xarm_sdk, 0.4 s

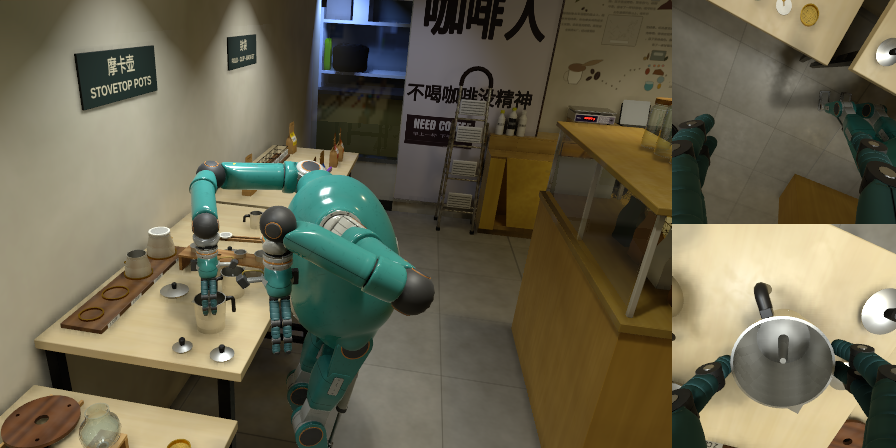R 358 88 940, -1 0 -100, -2 100 0, 92, tips 0 -56 145, 12 52 146, -12 52 146. L 201 488 1110, 0 1 -100, 3 -100 -1, 126, tips 0 75 145, 12 -74 147, -12 -74 147. Base. Camera 289 1392 1734, -20 -90 -39, -98 20 5
right.set_servo_cartesian([358.1, 87.9, 940.2, -179.8, -0.3, -178.6])
right.set_gripper_position(618)
right.move_thumb(0.0, -56.5, 145.5)
right.move_index(11.5, 52.3, 146.5)
right.move_middle(-11.5, 52.4, 146.5)
left.set_servo_cartesian([201.1, 488.0, 1110.3, -179.6, 0.0, 1.8])
left.set_gripper_position(850)
left.move_thumb(0.0, 75.1, 145.5)
left.move_index(11.5, -74.1, 146.5)
left.move_middle(-11.5, -74.1, 146.5)
base.move(0.0, 0.0, 0.0)

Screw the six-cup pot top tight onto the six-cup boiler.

right.set_servo_cartesian([358.5, 87.3, 938.2, -179.8, -0.3, -178.7])
right.set_gripper_position(462)
right.move_thumb(0.0, -26.9, 143.3)
right.move_index(11.5, 28.5, 145.4)
right.move_middle(-11.5, 28.4, 145.4)
left.set_servo_cartesian([201.3, 488.1, 1110.1, -179.6, 0.0, 1.8])
base.move(0.0, 0.1, 0.0)
